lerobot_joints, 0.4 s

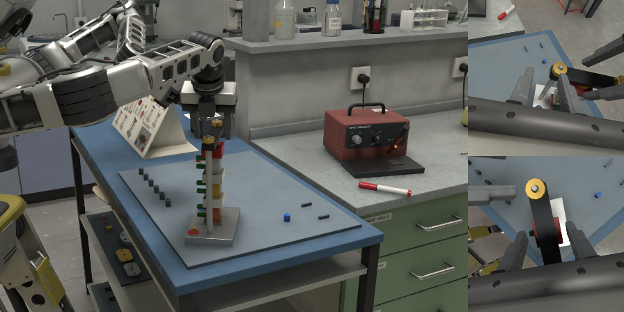R joints 103 10 -90 69 -68 77 -28, 502 63 248, 2 38 -93, 100 -5 0, 58. L joints 126 48 -116 134 -129 69 94, 474 148 269, 82 -6 -57, -7 -100 2, 36. Torso joints 432. Base. Camera 627 -1059 607, -6 94 -34, 100 7 0
{"right_j1.pos": 103.4, "right_j2.pos": 9.8, "right_j3.pos": -90.3, "right_j4.pos": 69.2, "right_j5.pos": -68.2, "right_j6.pos": 76.9, "right_j7.pos": -27.6, "right_grip.pos": 52, "left_j1.pos": 125.8, "left_j2.pos": 48.2, "left_j3.pos": -116.0, "left_j4.pos": 133.8, "left_j5.pos": -129.3, "left_j6.pos": 68.7, "left_j7.pos": 93.8, "left_grip.pos": 33, "t1.pos": 431.9, "forward.pos": 0.0, "left.pos": 0.0, "turn_left.pos": 0.0}

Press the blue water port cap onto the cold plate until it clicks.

{"right_j1.pos": 107.7, "right_j2.pos": 15.1, "right_j3.pos": -88.0, "right_j4.pos": 73.9, "right_j5.pos": -66.8, "right_j6.pos": 76.7, "right_j7.pos": -18.6, "right_grip.pos": 52, "left_j1.pos": 123.8, "left_j2.pos": 55.8, "left_j3.pos": -119.0, "left_j4.pos": 116.0, "left_j5.pos": -114.2, "left_j6.pos": 43.6, "left_j7.pos": 56.1, "left_grip.pos": 28, "t1.pos": 432.4, "forward.pos": 0.0, "left.pos": 0.0, "turn_left.pos": 0.0}
